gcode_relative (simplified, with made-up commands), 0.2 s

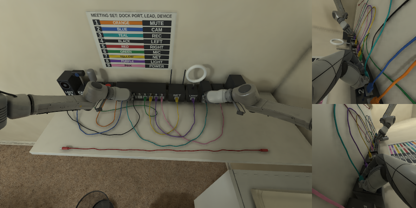R 704 -301 45, 63 0 -78, 3 100 3, 4, tips 16 37 134, 17 66 136, 7 49 68, -11 47 60. L 726 168 46, 65 -5 -76, 3 100 -4, 4, tips 16 -37 133, 17 -65 136, 7 -49 67, -11 -47 60. Base. Head 0 47. Camera 128 -1 634, 68 0 -73, 0 -100 0

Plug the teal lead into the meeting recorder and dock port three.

T1 G91 G1 X3.3 Y-0.9 Z-1.9 A0.0 B0.0 C0.0 S0.0
T2 G91 G1 X3.7 Y-0.2 Z-1.0 A0.0 B0.0 C0.0 S0.0
T2 M100 (thumb) -2.0 0.0 0.6
